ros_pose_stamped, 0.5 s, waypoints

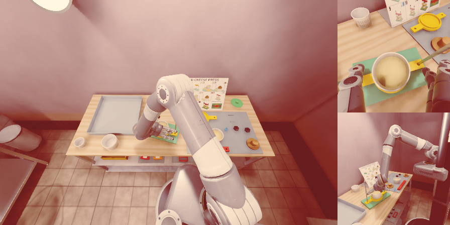R 434 391 105, 61 -17 -77, -28 -96 -1, 152, tips 0 -91 177, 30 118 163, 0 88 178, -30 123 159. Base. Head 19 55. Camera 8 181 980, 54 19 -82, 33 -94 0
pose: {position: {x: 0.4345, y: 0.3909, z: 0.1054}, orientation: {x: 0.932, y: -0.133, z: 0.334, w: 0.044}}
gripper: {position: 0.1523}
thumb: {thumb_x: 0.0000, thumb_y: -0.0914, thumb_z: 0.1766}
index: {index_x: 0.0303, index_y: 0.1183, index_z: 0.1626}
middle: {middle_x: 0.0000, middle_y: 0.0881, middle_z: 0.1785}
ring: {ring_x: -0.0303, ring_y: 0.1230, ring_z: 0.1585}
base: {forward: 0.0000, left: 0.0000, turn_left: 0.000}
head: {pan: 0.339, tilt: 0.966}

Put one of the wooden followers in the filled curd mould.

pose: {position: {x: 0.4448, y: 0.3257, z: 0.1989}, orientation: {x: 0.909, y: -0.242, z: 0.329, w: 0.083}}
gripper: {position: 0.1164}
thumb: {thumb_x: 0.0000, thumb_y: -0.0743, thumb_z: 0.1758}
index: {index_x: 0.0303, index_y: 0.1249, index_z: 0.1567}
middle: {middle_x: 0.0000, middle_y: 0.0643, middle_z: 0.1781}
ring: {ring_x: -0.0303, ring_y: 0.1248, ring_z: 0.1564}
